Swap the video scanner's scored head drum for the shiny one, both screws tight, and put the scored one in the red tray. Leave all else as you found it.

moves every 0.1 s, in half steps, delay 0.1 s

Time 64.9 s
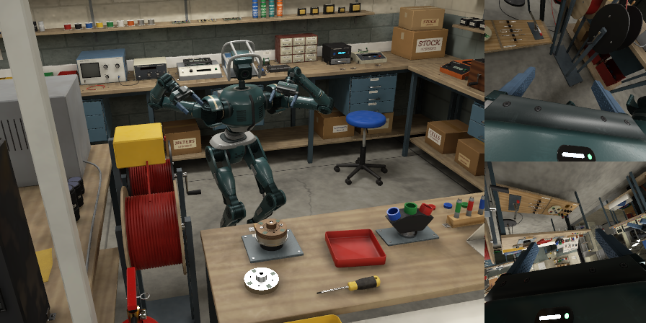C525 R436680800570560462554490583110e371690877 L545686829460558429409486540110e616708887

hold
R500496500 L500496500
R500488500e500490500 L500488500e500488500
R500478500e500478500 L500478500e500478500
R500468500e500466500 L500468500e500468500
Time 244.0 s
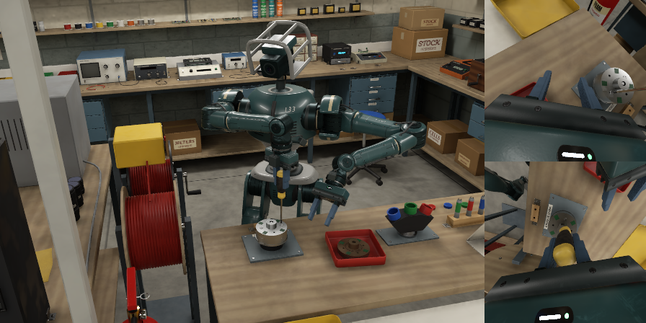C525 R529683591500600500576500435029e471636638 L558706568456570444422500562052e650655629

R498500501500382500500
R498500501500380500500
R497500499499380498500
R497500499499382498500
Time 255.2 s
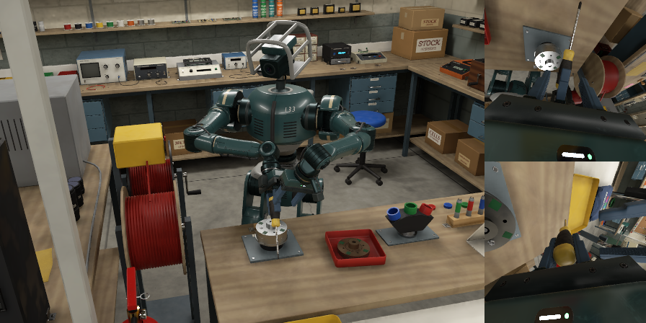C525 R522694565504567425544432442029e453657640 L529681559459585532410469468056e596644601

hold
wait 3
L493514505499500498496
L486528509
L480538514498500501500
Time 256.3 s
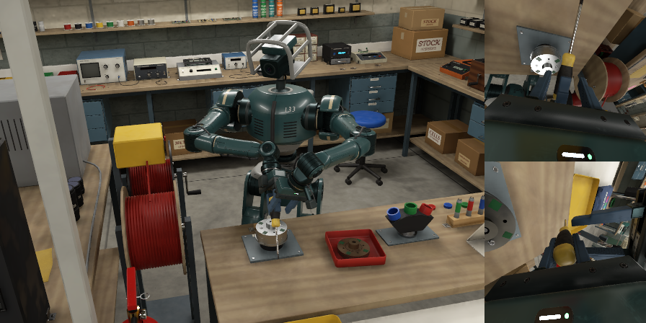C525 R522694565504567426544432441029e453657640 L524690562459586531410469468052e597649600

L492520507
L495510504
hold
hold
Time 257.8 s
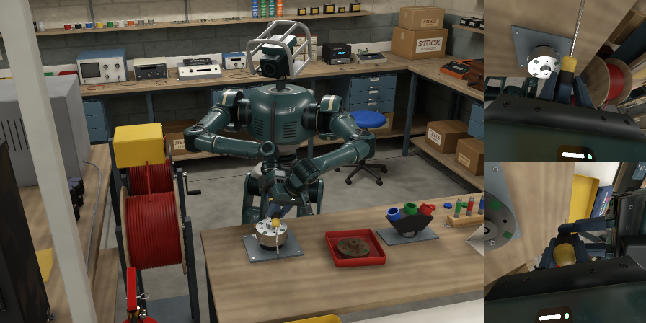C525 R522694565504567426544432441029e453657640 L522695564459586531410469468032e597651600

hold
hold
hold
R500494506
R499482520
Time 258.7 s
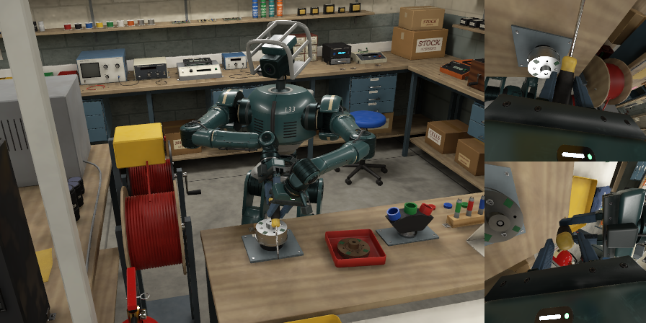C525 R522686574504567426544432442045e450654641 L522695564459586531410469469032e597651600

R498450556 L534512483487522500500
R497460544 L554518473482534503500
R499476526 L572526465475544503500
R500490513 L585532458469554503500
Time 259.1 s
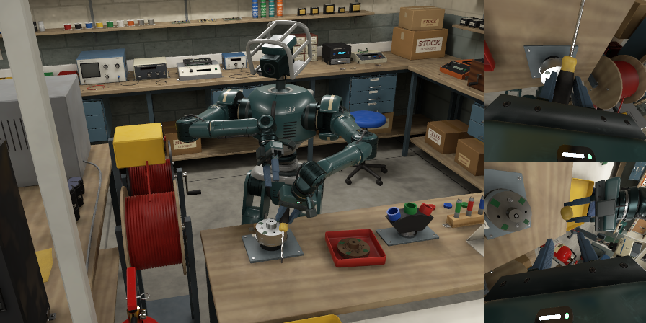C525 R521676585504567426544432442045e447648643 L531698560464588530407465490032e599652600

L591534453467560504500
L591534453467562504500
L593534452465562502500e533504507
L593536451465562502500e538502509
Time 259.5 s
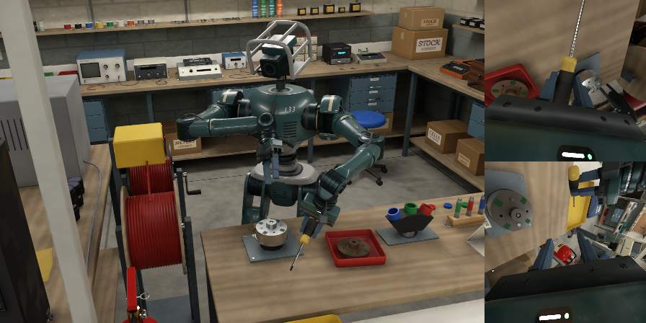C525 R521675586504567426544432441045e446647643 L550705550472594521414466538032e605654601

L593534451465564504500
L591534451465564504500
L588532450465562504500
L587534453467560504500
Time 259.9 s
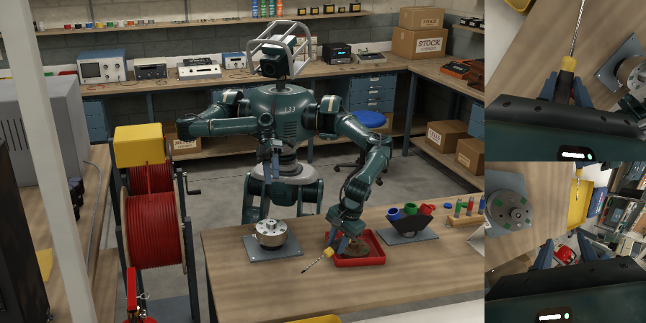C525 R521675585504567426544432441045e446648643 L570713540476597508443480579032e612655603

L576540459469554503500
L561550464475544503500
L542560476484530502500
L523570487490518502500
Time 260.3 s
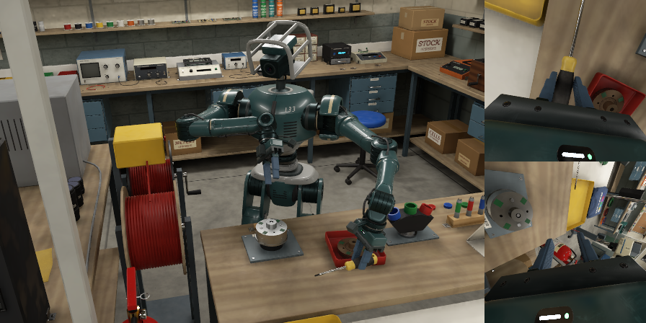C525 R521675586504567426544432441045e446648643 L585723531475597497475496597032e617660605

L509570495494510500500
L503562497
L500548500
L498534501
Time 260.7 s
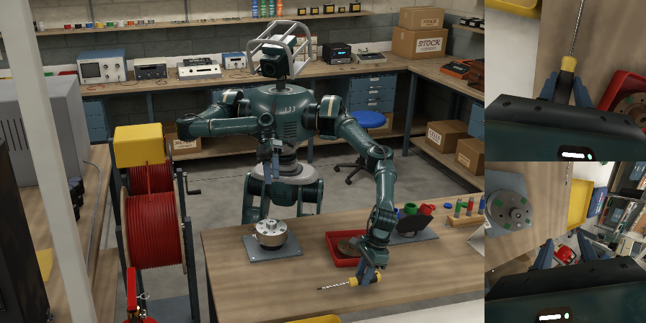C525 R521675585504567426544432441045e446647643 L587737530475597495481500598032e614667605

L500520500
L500512500
L500508500
hold
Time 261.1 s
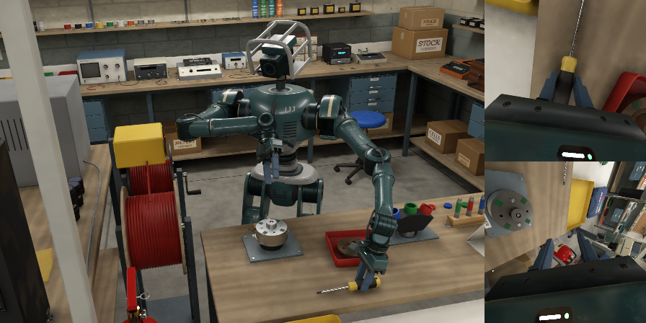C525 R521675586504567426544432441045e446647643 L587740530474597495481500598032e612669605

hold
hold
hold
R500502496
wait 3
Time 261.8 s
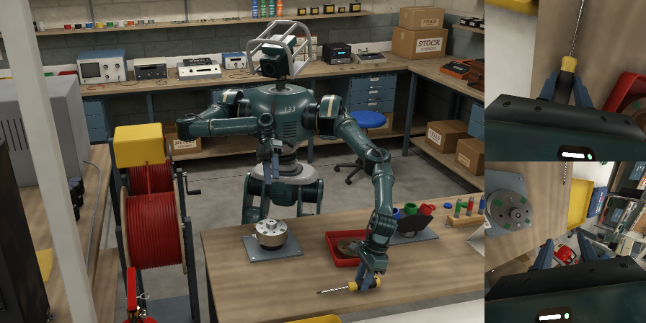C525 R521675585504567426544432441045e446648643 L587740530475597495481500598032e612670605

L500504500
L500502500500500500518
hold
hold
hold
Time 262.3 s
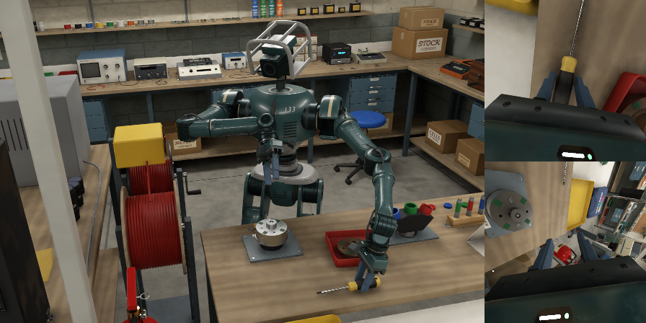C525 R521676585504567426544432441045e446648643 L587740530475597495481500598046e612670605

L500498500
L503490501
L504480500
L510464503
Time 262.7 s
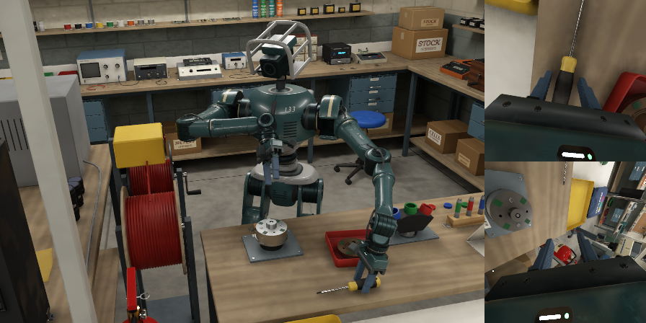C525 R521675585504567426544432441045e446648643 L587740530474597495481500598050e613669605

L514448503
L520430503
L521418505
L521418505
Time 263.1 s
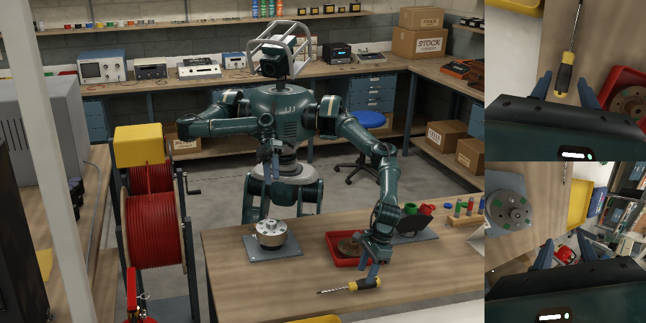C525 R521675585504567426544432441045e446648643 L590729531475597495481500598050e619664606

L520426503
L516444503
L510462503
L504482500
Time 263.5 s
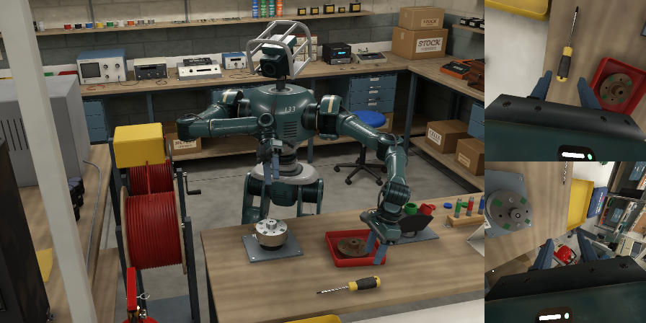C525 R521675585504567426544432441045e446648643 L594712532474597495481500598050e624657608

hold
hold
hold
hold
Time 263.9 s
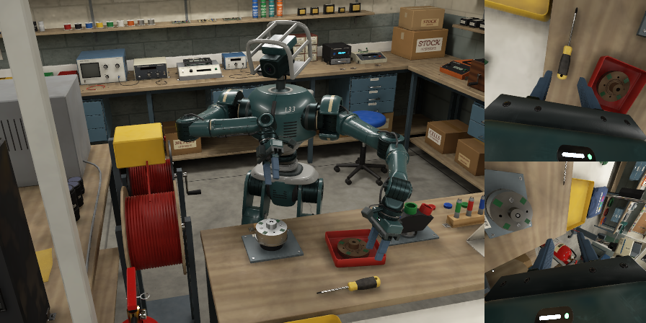C525 R521675585504567426544432441045e446648643 L594711532474597495481500598050e624656608

hold
hold
hold
hold
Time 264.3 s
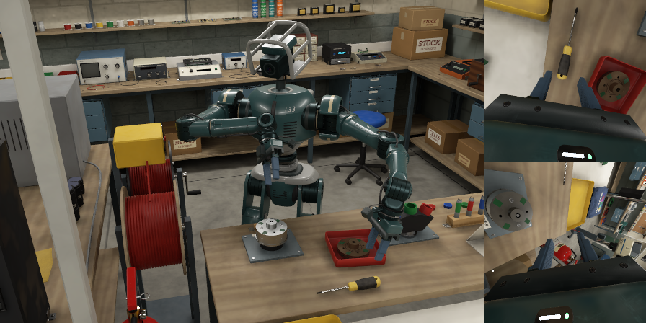C525 R521675585504567426544432441045e446648643 L594711532474597495481500598050e624656608

hold
hold
hold
hold
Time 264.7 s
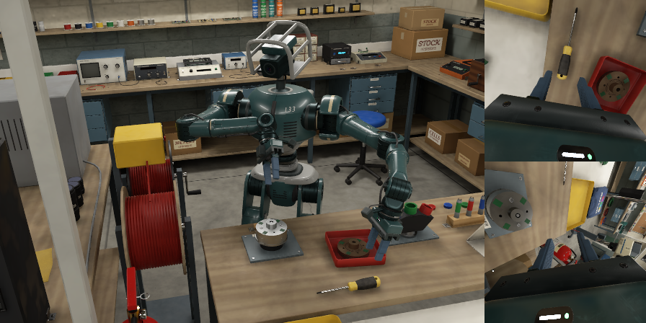C525 R521675585504567426544432441045e446648643 L594711532474597495481500598050e624656608

done
